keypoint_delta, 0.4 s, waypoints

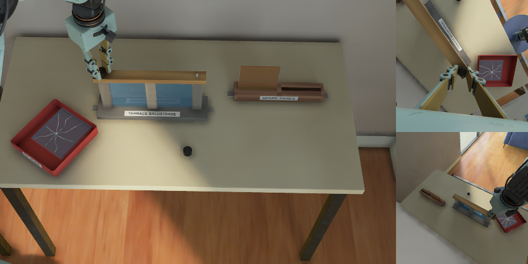R -290 1391 1081, 0 100 0, -69 0 -72, 28. Camera 1614, 1 85 52, 100 -1 0

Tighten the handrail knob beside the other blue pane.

R500500501509500472490500528
